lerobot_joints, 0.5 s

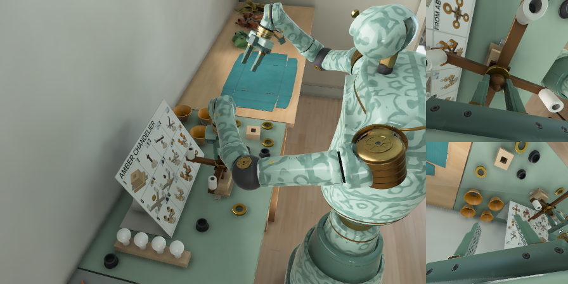R joints 42 52 -2 107 126 -135 34, 482 -366 324, 35 33 -88, -68 73 0, 64. L joints 77 8 -79 77 106 -114 -158, 498 5 156, 1 1 -100, -99 -13 -1, 29. Torso joints 358. Base. Camera 247 920 1047, 22 -72 -66, -96 -27 -3
{"right_j1.pos": 41.9, "right_j2.pos": 51.8, "right_j3.pos": -2.2, "right_j4.pos": 107.3, "right_j5.pos": 126.0, "right_j6.pos": -134.9, "right_j7.pos": 33.5, "right_grip.pos": 58, "left_j1.pos": 76.8, "left_j2.pos": 8.1, "left_j3.pos": -79.5, "left_j4.pos": 76.9, "left_j5.pos": 106.3, "left_j6.pos": -113.7, "left_j7.pos": -158.4, "left_grip.pos": 26, "t1.pos": 358.4, "forward.pos": 0.0, "left.pos": 0.0, "turn_left.pos": 0.0}

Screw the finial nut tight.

{"right_j1.pos": 41.9, "right_j2.pos": 51.8, "right_j3.pos": -2.2, "right_j4.pos": 107.3, "right_j5.pos": 126.0, "right_j6.pos": -134.9, "right_j7.pos": 33.6, "right_grip.pos": 58, "left_j1.pos": 76.3, "left_j2.pos": 8.0, "left_j3.pos": -78.9, "left_j4.pos": 76.9, "left_j5.pos": 106.1, "left_j6.pos": -114.4, "left_j7.pos": -165.5, "left_grip.pos": 38, "t1.pos": 358.4, "forward.pos": 0.0, "left.pos": 0.0, "turn_left.pos": 0.0}
